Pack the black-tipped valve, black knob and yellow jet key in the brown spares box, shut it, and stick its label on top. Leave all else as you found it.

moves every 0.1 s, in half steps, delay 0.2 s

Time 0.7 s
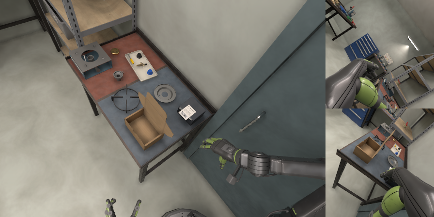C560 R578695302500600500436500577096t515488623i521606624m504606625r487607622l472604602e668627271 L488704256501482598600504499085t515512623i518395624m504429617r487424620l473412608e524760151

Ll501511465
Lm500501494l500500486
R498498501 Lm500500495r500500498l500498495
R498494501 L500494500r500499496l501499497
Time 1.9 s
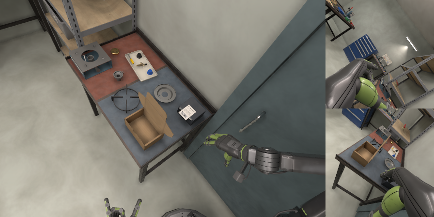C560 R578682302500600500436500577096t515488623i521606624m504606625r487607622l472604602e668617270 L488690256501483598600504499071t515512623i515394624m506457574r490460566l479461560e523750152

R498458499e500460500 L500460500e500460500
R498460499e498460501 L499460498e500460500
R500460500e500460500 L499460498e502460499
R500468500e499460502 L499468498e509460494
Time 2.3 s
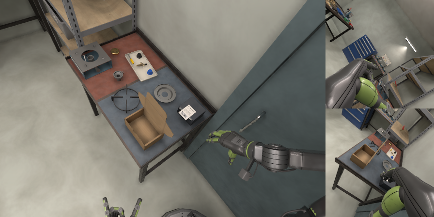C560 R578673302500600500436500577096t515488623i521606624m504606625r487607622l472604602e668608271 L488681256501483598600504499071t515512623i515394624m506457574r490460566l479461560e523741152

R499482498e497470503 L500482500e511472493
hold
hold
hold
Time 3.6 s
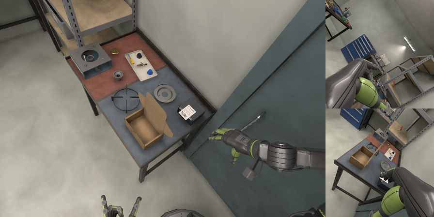C560 R578668302500600500438500578096t515488623i521606624m504606625r487607622l472604602e667600268 L487676258504483598600504497071t515512623i515394624m506457574r490460566l479461560e520733151

B511528474
B512531470
B514535466
B515538464
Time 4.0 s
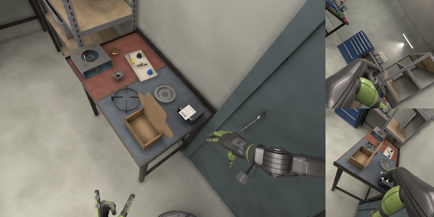C560 R575668299500600500443500582096t515488623i521606624m504606625r487607622l472604602e661600260 L481676261510483598599504490071t515512623i515394624m506457574r490460566l479461560e507733152

B516541461
B517544457
B519547454
B521550452
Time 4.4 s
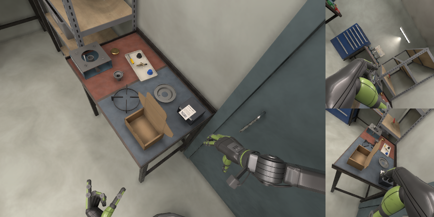C560 R570668295500600500452500588096t515488623i521606624m504606625r487607622l472604602e651600246 L472676268521483596598504479071t515512623i515394624m506457574r490460566l479461560e486733157

B522553450
B522556447
B523557445
B525559442
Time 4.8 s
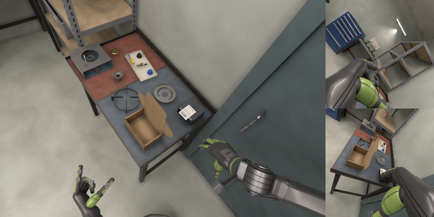C560 R563668291500600500466500594096t515488623i521606624m504606625r487607622l472604602e636600231 L462676278535483592594504465071t515512623i515394624m506457574r490460566l479461560e460733167

B526561441
B526563439
B527565438
B528566436
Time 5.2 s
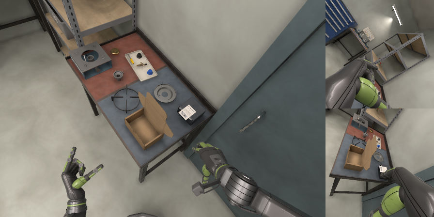C560 R554668287500600500483500599096t515488623i521606624m504606625r487607622l472604602e616600215 L452676292550482585586504449071t515512623i515394624m506457574r490460566l479461560e431733183

B528566436
B529567435
B529568434
B529569433
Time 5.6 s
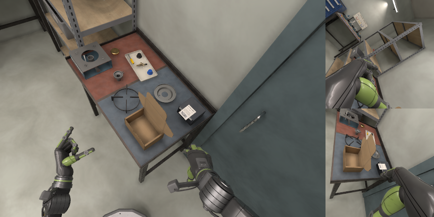C560 R542667285500600500502500600096t515488623i521606624m504606625r487607622l472604602e589600202 L444676310566482573575504434071t515512623i515394624m506457574r490460566l479461560e402733207

B529568434
B529568434
B529569434
B529568435
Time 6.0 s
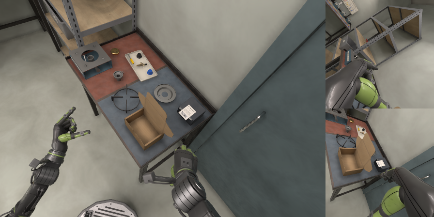C560 R531667285500600500523500597096t515488623i521606624m504606625r487607622l472604602e560600195 L440676329579482558560504420071t515512623i515394624m506457574r490460566l479461560e377733237

B529567435
B528565436
B527565437
B527564438
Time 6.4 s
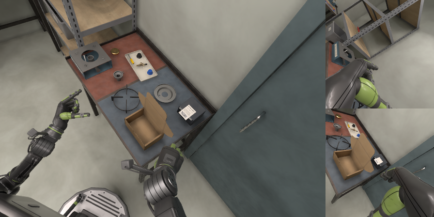C560 R521667287500600500539500592096t515488623i521606624m504606625r487607622l472604602e530600193 L439676347588482543544504411071t515512623i515394624m506457574r490460566l479461560e360733272

B526562440
B525560442
B524558444
B523555446
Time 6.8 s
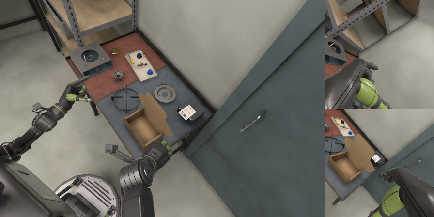C560 R510667292500600500558500581096t515488623i521606624m504606625r487607622l472604602e502600197 L443676368596482523524504403071t515512623i515394624m506457574r490460566l479461560e350733307

B522553449
B520551452
B519548454
B518545456
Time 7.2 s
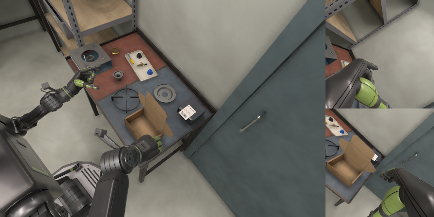C560 R502668297500600500571500571096t515488623i521606624m504606625r487607622l472604602e479600205 L449676383598482507508504400071t515512623i515394624m506457574r490460566l479461560e347733338

B517542459
B516539463
B514536466
B512532470
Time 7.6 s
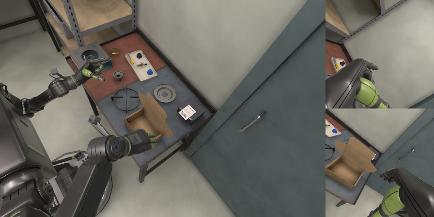C560 R497668303500600500580500560096t515488623i521606624m504606625r487607622l472604602e461600214 L455676395598482494494504400071t515512623i515394624m506457574r490460566l479461560e348733364

B511528473
B510525476
B508521480
B506517484
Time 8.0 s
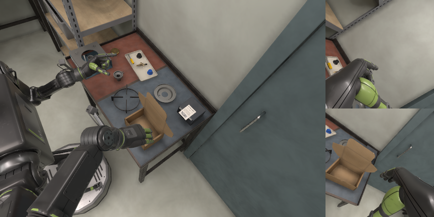C560 R494668307500600500585500553096t515488623i521606624m504606625r487607622l472604602e449600222 L460676402597482485486504401071t515512623i515394624m506457574r490460566l479461560e351733382

B505513488
B503509491
B502505495
hold
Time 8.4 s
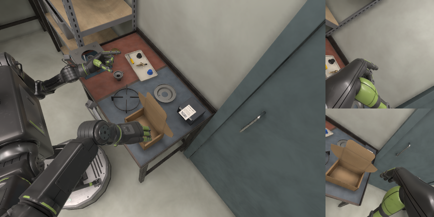C560 R492668309500600500588500548096t515488623i521606624m504606625r487607622l472604602e443600227 L464676407596482479480504402071t515512623i515394624m506457574r490460566l479461560e354733392

hold
hold
hold
hold
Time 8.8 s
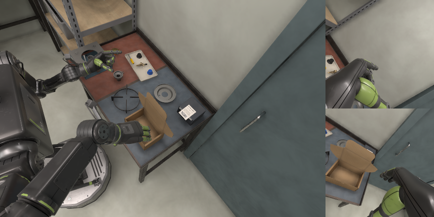C560 R492668309500600500588500547096t515488623i521606624m504606625r487607622l472604602e442600228 L465676407596483478479504402071t515512623i515394624m506457574r490460566l479461560e354733394

R504504501505500503500t500503501i500497501m500496500r500497500l500498501 L501506512502500506500t500497501i500503501
R512512497512502507500t500512501i500488501m500488500r500488500l500491505 L504512524501500512500t500488501i500511501
R523518492522502511500m500488500r500488500l500492504 L508520537503500520500i500511501
R530524490526502514500t500512500i500489500m500488500r500489500l501493503 L511528549505498528500t500488500i500513500
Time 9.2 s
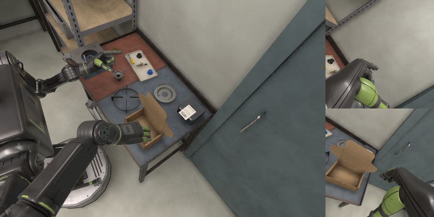C560 R492668309499600502588500547096t515488623i521605624m504605625r487606622l472604603e443601227 L465677408596484478479504402070t515512623i515395624m506457574r490460566l479461560e354732395

R534532489531504514500t500511500i500489500m500488500r500488500l501489503 L514534558507498533500t500489500i500513500
R536536488533504516500t500513500i500488500m500488500r500488500l500487502 L513538565507500535500t500487500i500513500
R538538488533504516500t500513500i500489500m500488500r500488500l499489500 L515540571506500536500t500487500i500511500e493444583
R540540485533504516500t500511500i500489500m500488500r500488500 L515542572506498536500t500495500i500504500l500500499e499442575
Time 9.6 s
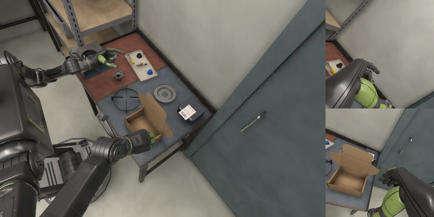C560 R498674308490597521589499545070t515504624i521589626m504589625r488590622l473590609e448614218 L468684418598504479479503402046t515496624i515412625m506457574r490460566l479461560e353726410

R541544485533506516500t500510500i500493500m500493500r500490500l500494499 L516546576507498535500t501487499i501513499m500500497r500500498l500500498e505446563
R545550484532506518500t500502500i500494500m500495500r500495500l500495500 L518548580507498535500t500498500i500502500m501500500r499500500l501500500e511450555
R553558480531508516500t500503500i500496500m500497500r500497500 L518550582505496534500t500499500i500502500m500500501r500500501e516456545
R558568476531510516500m500499500 L519552584504496532500i499496500r500500501l500500501e522460535
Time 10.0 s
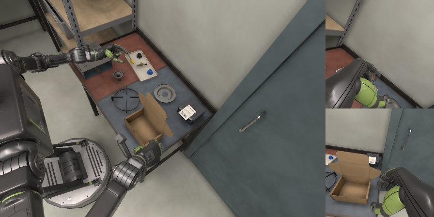C560 R507683305480587546591500541041t515519625i521575626m504575625r488575622l472578609e452637208 L472695434593531480478503402028t515484624i516424625m506457574r490460566l478461559e353714426

R559574474526512512500t500508498i500495499m500498499 L520552582503498528500i499498500e526468528
R560580469521514509500t500502500i500499500m500499500 L519552584505498526500
R556576468516516504500i500501500 L517552587505496526500
R547564469510516499500 L519548584504496524500
